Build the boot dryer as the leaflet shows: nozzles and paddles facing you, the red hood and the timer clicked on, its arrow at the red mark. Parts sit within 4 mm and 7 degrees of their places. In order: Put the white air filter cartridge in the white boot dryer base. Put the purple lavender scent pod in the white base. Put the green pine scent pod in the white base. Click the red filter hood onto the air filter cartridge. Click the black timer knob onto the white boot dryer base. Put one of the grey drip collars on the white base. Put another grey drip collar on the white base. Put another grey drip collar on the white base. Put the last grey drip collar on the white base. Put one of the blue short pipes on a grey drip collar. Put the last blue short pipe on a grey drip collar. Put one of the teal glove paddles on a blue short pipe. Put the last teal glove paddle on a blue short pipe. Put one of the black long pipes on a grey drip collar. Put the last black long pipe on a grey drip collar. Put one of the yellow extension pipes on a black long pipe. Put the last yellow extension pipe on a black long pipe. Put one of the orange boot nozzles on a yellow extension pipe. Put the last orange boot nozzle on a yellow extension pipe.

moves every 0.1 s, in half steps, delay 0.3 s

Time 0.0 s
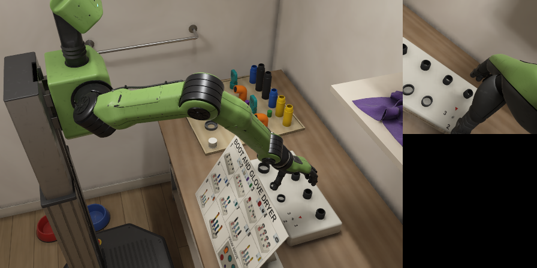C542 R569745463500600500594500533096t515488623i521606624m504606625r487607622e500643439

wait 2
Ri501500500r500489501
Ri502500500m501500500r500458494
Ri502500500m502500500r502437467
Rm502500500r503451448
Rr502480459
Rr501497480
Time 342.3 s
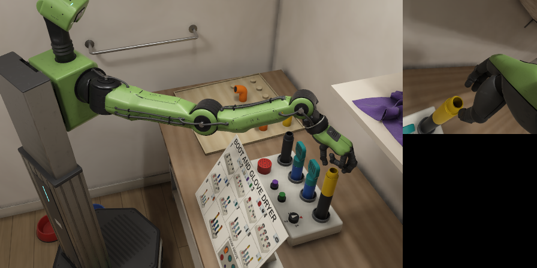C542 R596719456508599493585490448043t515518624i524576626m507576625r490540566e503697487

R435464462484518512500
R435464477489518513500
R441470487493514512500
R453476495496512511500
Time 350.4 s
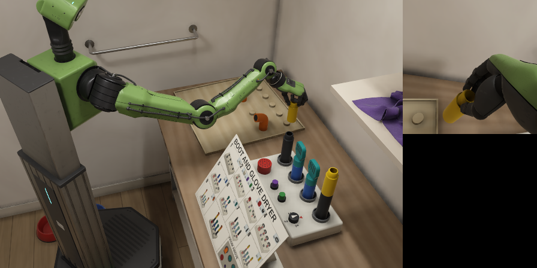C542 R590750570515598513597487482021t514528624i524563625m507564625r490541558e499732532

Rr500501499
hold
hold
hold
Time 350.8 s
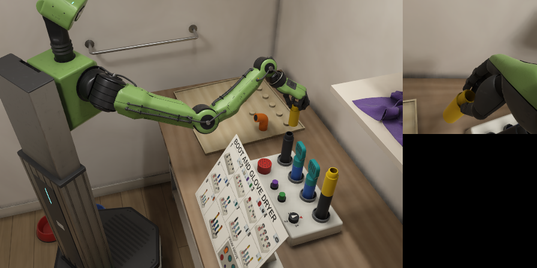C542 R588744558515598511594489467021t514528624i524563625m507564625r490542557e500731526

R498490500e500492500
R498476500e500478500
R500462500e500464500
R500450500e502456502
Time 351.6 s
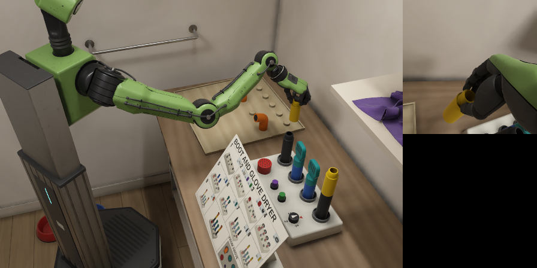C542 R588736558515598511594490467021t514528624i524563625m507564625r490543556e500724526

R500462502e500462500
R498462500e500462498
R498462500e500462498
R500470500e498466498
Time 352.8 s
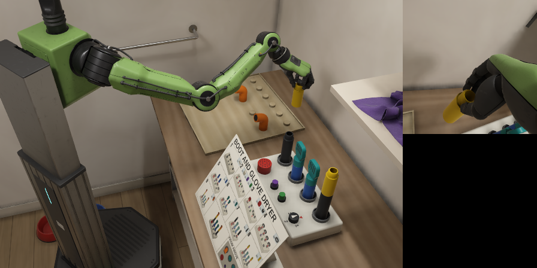C542 R588719558515598511594490467021t514528624i524563625m507564625r490543556e500707526

R492466420496524501500
R480470420498530502500
R468476426498532502500t506535485m499483492
R461492433496532503500
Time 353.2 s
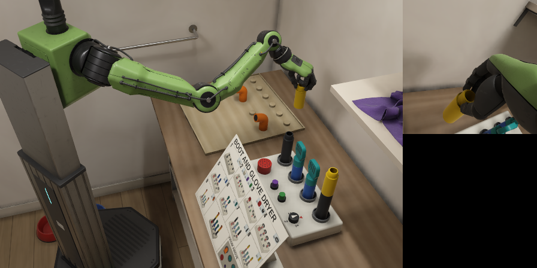C542 R588715549516598508591489460021t514528624i524563625m507564625r490543556e501705521

R459510442497532505500
R466528451495528505500
R475538457495524505500
R486538474497516505500
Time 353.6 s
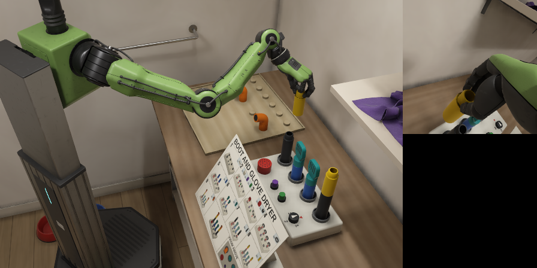C542 R582710533516599503579489440021t515528624i524563626m507564625r490543556e501704511

R494534489498508502500
R495522497498504500500
hold
hold
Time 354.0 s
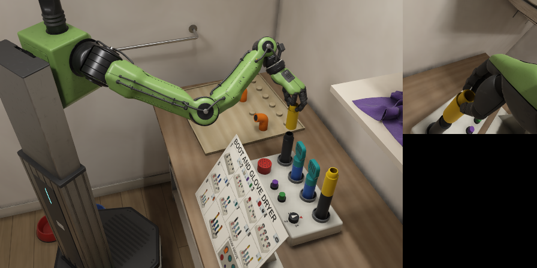C542 R577717524513599497567489427021t515528624i524563626m507564625r490543556e500707505

R500498500
hold
R500506500500502500500
R500512498502504500500
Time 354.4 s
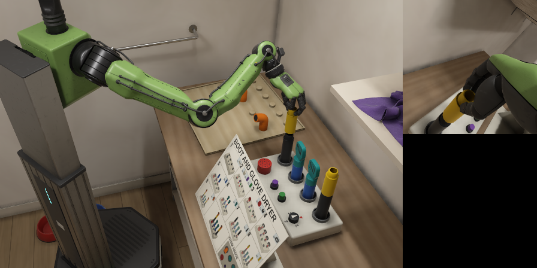C542 R576720523513599497566489426021t515528624i524563626m507564625r490543556e499708504

R500512498
R498510500500502500500
R498512500
R500512502
R500518502
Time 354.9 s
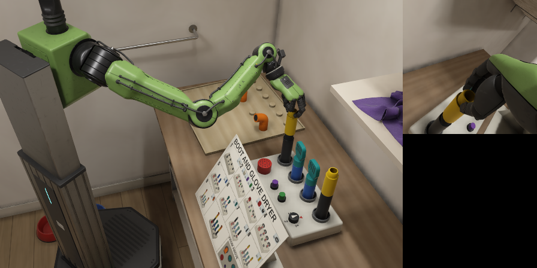C542 R577722523513599497565489425021t515528624i524563626m507564625r490543556e498708504

R498524502
R498532502
R500538502
R502544500t503534486
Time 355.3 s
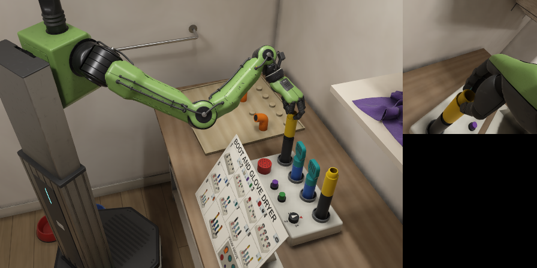C542 R577725523513599497564489424021t516528624i524564626m507564625r490543556e498710504

R502544500
R502534500
R502530500
R504514499
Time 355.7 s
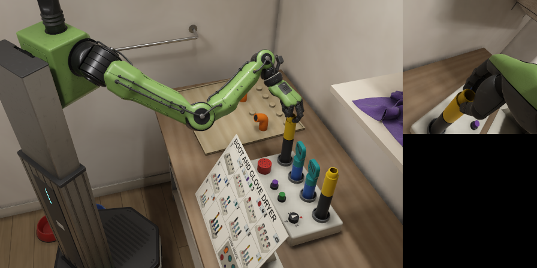C542 R576729523514599497564488424020t516528624i524564626m507564625r490543556e497711504

R504500499
R502496500
hold
hold
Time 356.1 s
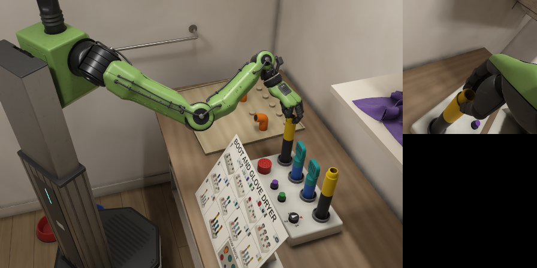C542 R576729523514599497564489424020t516528624i524564626m507564625r490543556e497711504

hold
Rt502527490i498485495m499488495
Rt501509498i499495499m500496499
Rt500499500i500501500m500501500
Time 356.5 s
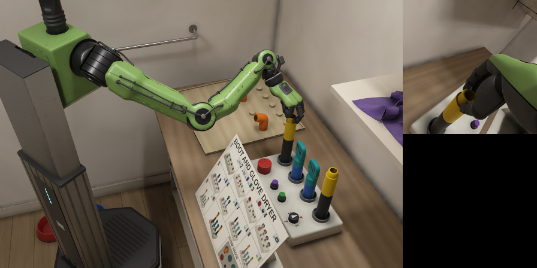C542 R576729523513599497564489424021t516528624i524564626m507564625r490543556e497711504

Rt500498500i499502500m500502500
Rt500497500i499503500m500503500
Rt500497500i500504500m500504500
Rt500492500i500510500m500509500r500498504
Rt499494500i500507499m500507500r500499505
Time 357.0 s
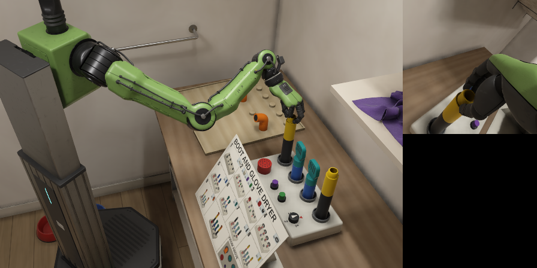C542 R576729523513599497564489424026t516525625i524566626m507566625r490543556e497711504

Rr500499505
Rr500499506
R500496500
R500476500r500499504
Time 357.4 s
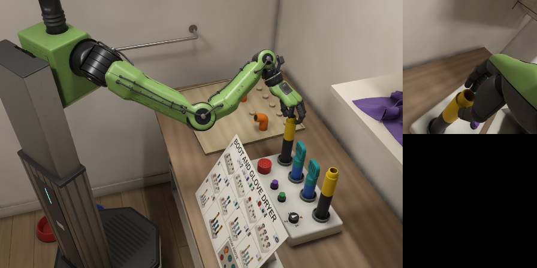C542 R576729523513599497564489424041t516519625i524575625m507574625r490542560e497711504

R500456500t500497500i500504500m499504500
R501456496503506495500t500494500i500506500m499506500
R502466490507514491500
R505474481508520489500m500503500
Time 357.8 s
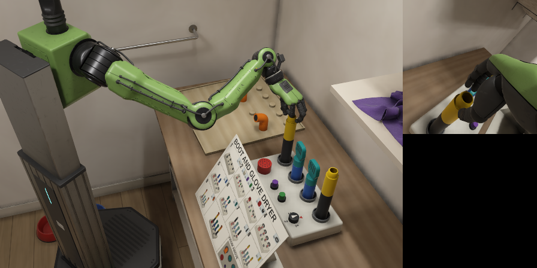C542 R577725523513599497564489424042t515518625i524575625m507575625r490540566e498710504

R505480477510526488500
R504486473510528488500
R503486469508528487500
R503488467506528487500
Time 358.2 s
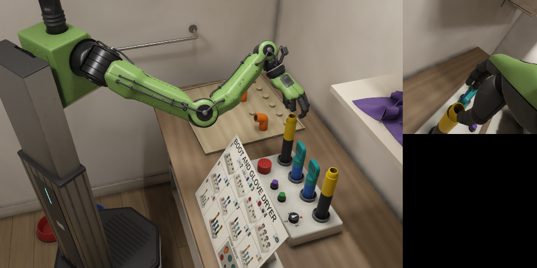C542 R578718520519598500555490417053t515513625i524581625m506581625r490540566e499707503

R503492465504526489500
R502494461501522492500
R501496465499516494500
R501496480499508496500
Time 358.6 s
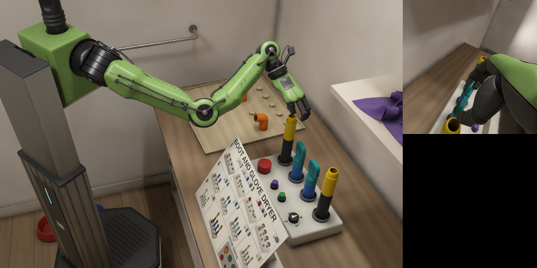C542 R579715514529596502535491407053t515512625i524581625m506581625r490540566e500705501

hold
hold
R498500500500500500500
hold
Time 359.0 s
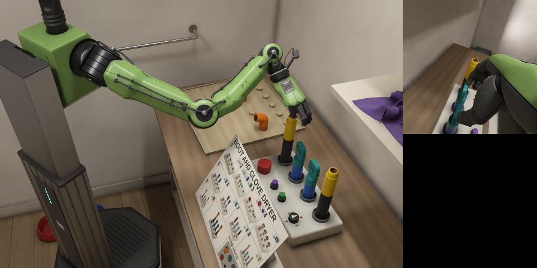C542 R580715508533594499525490404053t515512625i524581625m506581625r490540566e500703497

B500500506
B500500516
B500500528
R499500506 B500500539
B500500549
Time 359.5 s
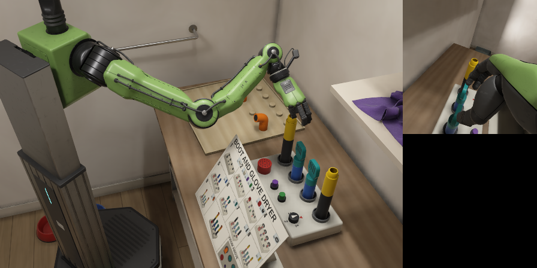C542 R579715508533594499525490404053t515512625i524581625m506581625r490540566e500703498

B500500558
R498500502 B500500564
B500500570
B500500574
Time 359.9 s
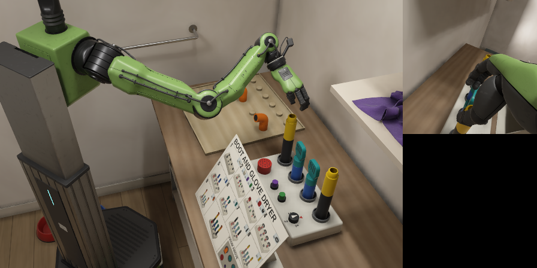C542 R581715531533594503536490407054t515512625i524581625m506581625r490540566e503703512

B500500577
B500500577
B500500576
B500500574
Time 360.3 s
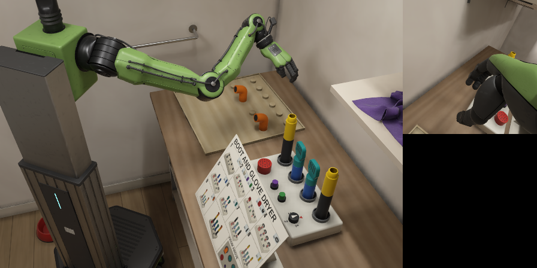C542 R576715574531594510555490417054t515512625i524581625m506581625r490540566e504703538

B500500570
B500500563
B500500555
B500500547
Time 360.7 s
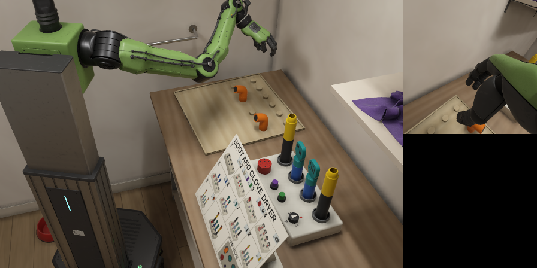C542 R561715618528594517573490432054t515512625i524581625m506581625r490540566e499703567

B500500537
R501498498 B500500526
B500500515
R504500498
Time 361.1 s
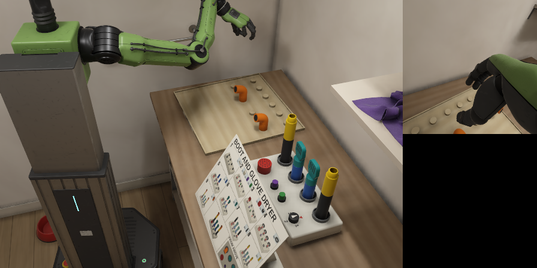C542 R543715648525594521583490446054t515512625i524581625m506581625r490540566e491703587

hold
R501500498500500500500
hold
hold
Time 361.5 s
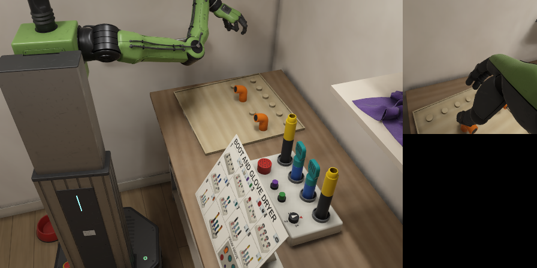C542 R536715657524594522586490450054t515512625i524581625m506581625r490540566e488703593

R501520496502508501500
R503544492504518501500
R507560488507524500500
R509564484510530500500
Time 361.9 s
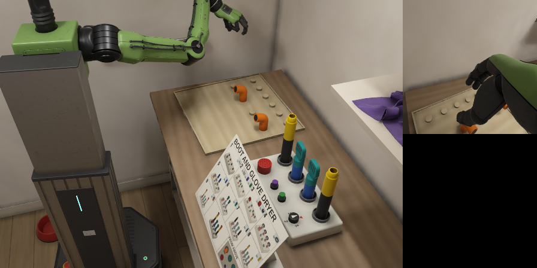C542 R537715657524594522586490450054t515512625i524581625m506581625r490540566e488703592

R508564479510532500500
R505562476508532499500
R505560474510532497500
R505556474511532496500
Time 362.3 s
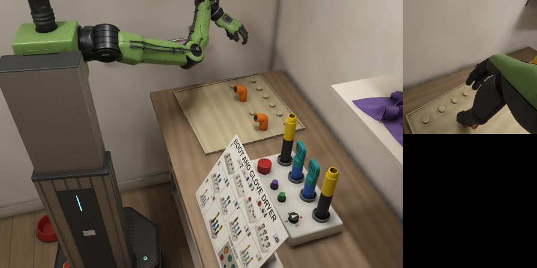C542 R539727654528593523576494435054t515512625i524581625m506581625r490540566e487707591

R503554472509532494500
R500552470509532494500
R498552469508534493500
R494550468508532493500
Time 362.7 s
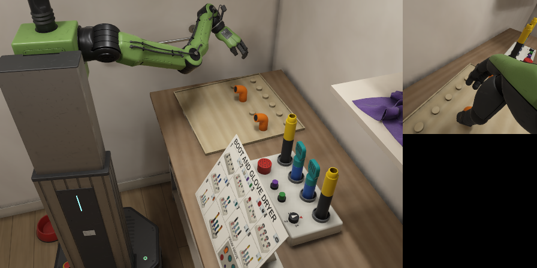C542 R540740649535591522558498418054t515512625i524581625m506581625r490540566e485711590

R488550469506532495500
R485550469506532495500
R482548474505528494500
R479542477505524494500
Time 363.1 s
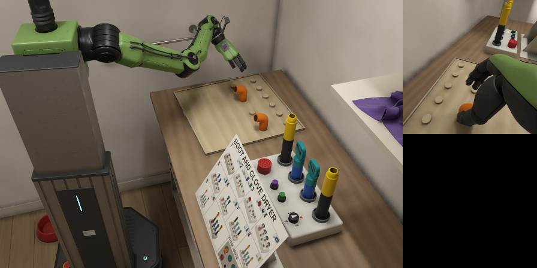C542 R540751642545588518536501407054t515512625i524581625m506581625r490540566e483715589

R482536481502518497500
R484528488501512498500
R490516493501506498500
R497506498500502500500
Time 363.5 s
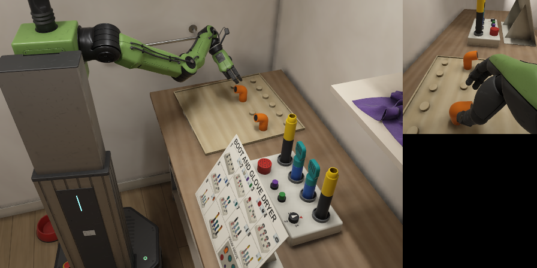C542 R537762636552585511515504401054t515512625i524581625m506581625r490540566e480720589

hold
hold
hold
hold
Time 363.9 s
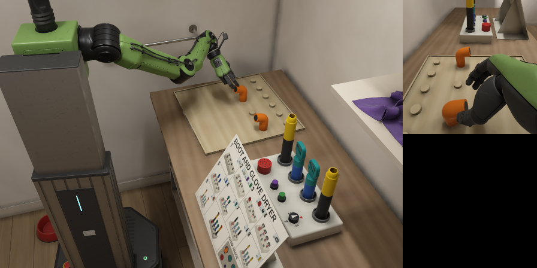C542 R535766634553584509509504401054t515512625i524581625m506581625r490540566e478721589

R497498500
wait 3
R504510501500496500500
R508522499500490500500
R510526500500486500500
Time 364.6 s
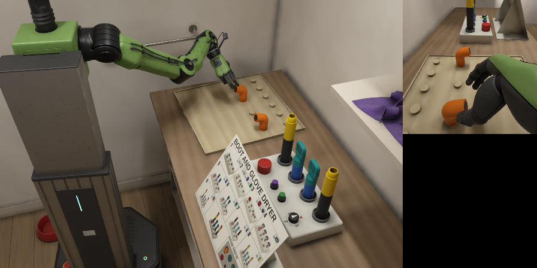C542 R535766634553584509509504401054t515512625i524581625m506581625r490540566e478721589

R509526502500486500500
R509524502500486500500
R509524502500484500500t500505500i500496500m500496500
R509522502500486500500t500506500i500495500m500495500
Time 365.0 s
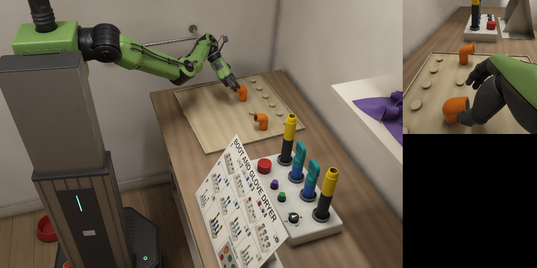C542 R536769634552584512515504401054t515512625i524581625m506581625r490540566e478722587

R509520502500488500500i500495500m500495500
R506516502501490498500t500505500i500496500m500495500
R503510502501492498500t500504500i500495500m500495500
R502504501t500504500i500496500m500495500
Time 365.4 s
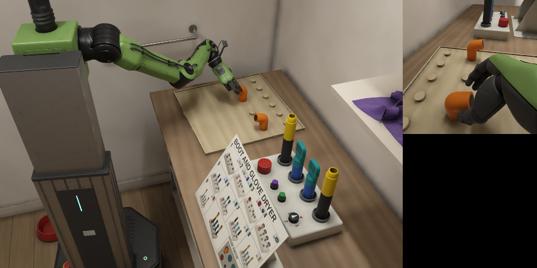C542 R538775634551584517526504404047t515516625i524578625m506578625r490540566e478724585

Rt500505500i500496500m500495500
R500500500t500505500i500496500m500495500
Rt500500499i500496501m501500500
Ri500498500
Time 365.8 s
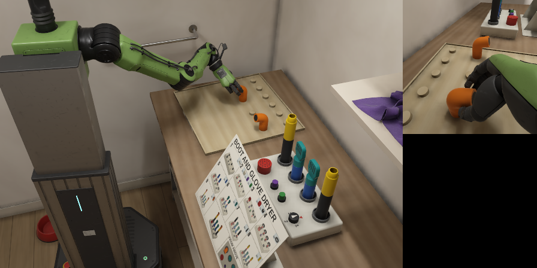C542 R539777635550584521532505405036t515521625i524572625m506572625r490540566e478725583

Rt501514497i499496499m500494498r500500499
Rt502526494i498491497m499488496r500500497
hold
R500496500i499490497m499488496r500500497
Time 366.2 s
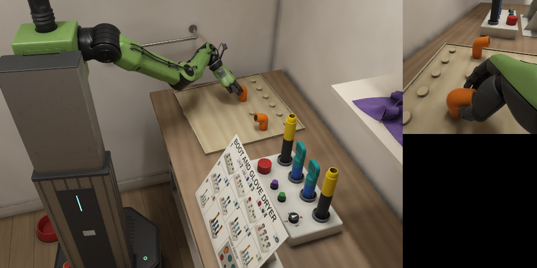C542 R539777635550584521532505405034t515521624i524569626m507571626r490540566e478725583

R499478504500506500500t501521494r500500497
R499456512500510500500r500500497
R499436529500498503500r500500497
R501424546498484506500
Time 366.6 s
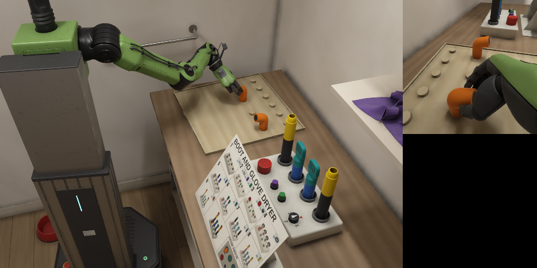C542 R539777635550584521532505405030t516525624i523569625m506570625r490540563e478725583

R499418554498474506500m500488496r500501497
R497418558498468506500
R493420560499464504500t502525492i499488497m500486495r500501498
R491420558500464503500t502528491i498487496m500485494r500501499
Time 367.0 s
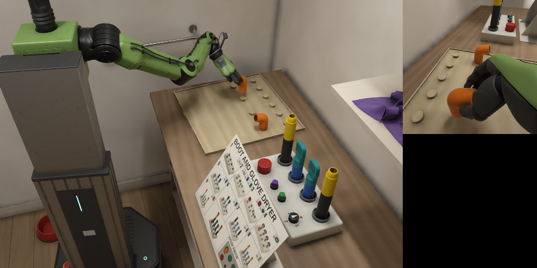C542 R539764641548585522533505406030t515525624i524569625m506570625r490540559e480720587

R488422556499464502500t502530490i498486496m499484494r500501499
R488422553500464500500t502530489r500501499
R485420554501464498500r500501499
R482420551501464498500i498486496
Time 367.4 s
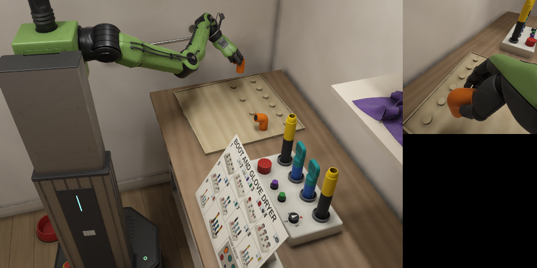C542 R538747654537587532556506417029t515525624i524568625m507570625r490542557e482715591

R479418552501464498500
R476416552502466497500
R476418549505468496500
R477422545505470496500
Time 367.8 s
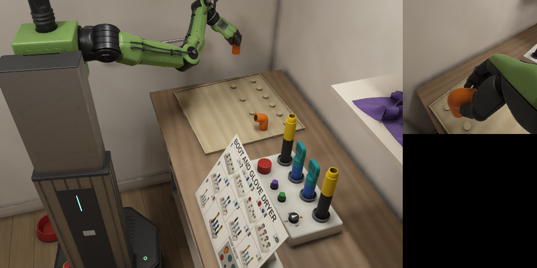C542 R534729666527587541576506436029t515525624i523568625m506570625r490543556e483710595

R479434534505476496500
R483450527505484496500
R491472516504492498500
hold
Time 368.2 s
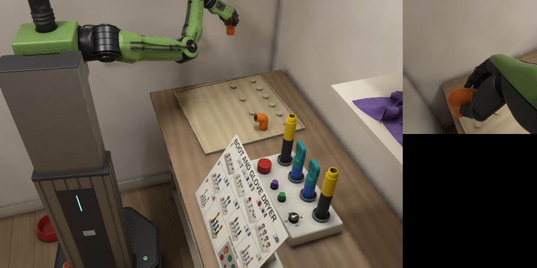C542 R529712677518586548590505457029t515525624i523569625m505570625r490543556e482705601

R499500502
R499502502500500500500
hold
B500500496
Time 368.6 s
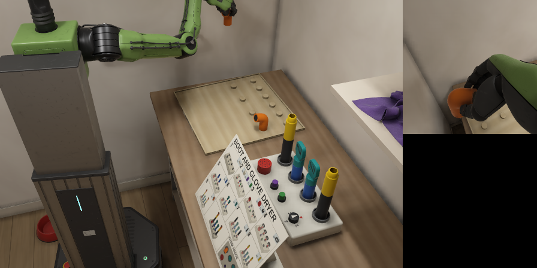C542 R526704680516584552593505464029t515525624i523569625m505570625r490543556e481703603

R498498499 B500500489
B500500479
R502498497 B500500471
B500500463
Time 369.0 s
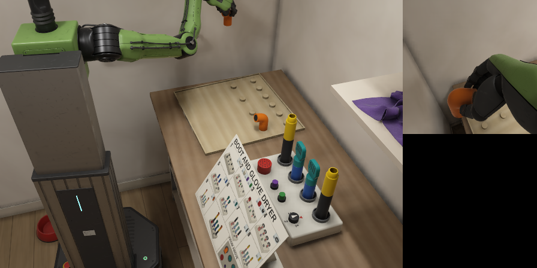C542 R527705680516584552593505464029t515525624i523569625m505570625r490543556e481703603

R501500498 B500500456
B500500450
R501498498 B500500444
R501498498 B500500437
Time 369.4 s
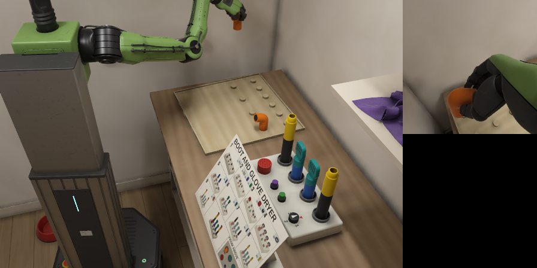C542 R539705667520584550590505456029t515525624i523569625m505570625r490543556e487703594

B500500432
B500500428
B500500425
B500500422
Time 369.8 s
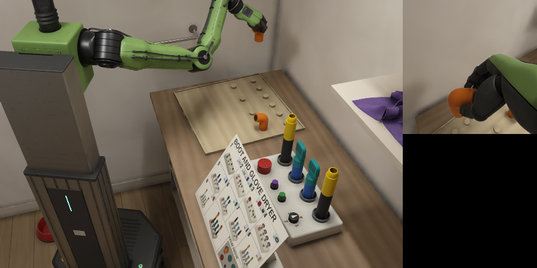C542 R560705638528584546581505442029t515525624i523569625m505570625r490543556e496703575

R498498498 B500500420
B500500418
B500500418
R498500500500500500500 B500500418
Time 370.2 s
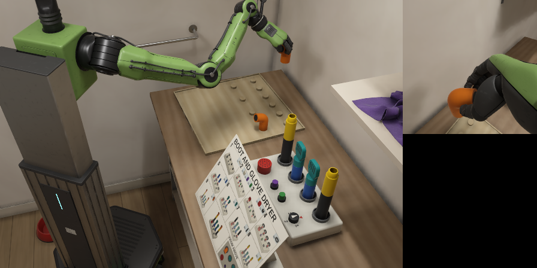C542 R579705594538584538566505425029t515525624i523569625m505570625r490543556e503703547

B500500420
B500500422
B500500426
B500500430
